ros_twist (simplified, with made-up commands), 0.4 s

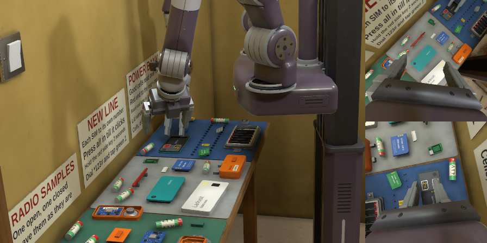R 345 -125 54, 11 53 -84, 98 -22 -1, 37. L 335 239 210, 19 -50 -84, -94 -34 -1, 94. Base. Camera 186 1709 729, 7 -94 -33, -100 -5 -6

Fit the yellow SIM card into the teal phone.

right_twist: {linear: {x: -0.178, y: -0.033, z: -0.004}, angular: {x: 0.10, y: -0.02, z: 0.01}}
right_gripper: {position: 0.037}
left_twist: {linear: {x: 0.000, y: 0.000, z: 0.000}, angular: {x: 0.00, y: 0.00, z: 0.00}}
left_gripper: {position: 0.094}
cmd_vel: {linear: {x: 0.000, y: 0.000}, angular: {z: 0.000}}
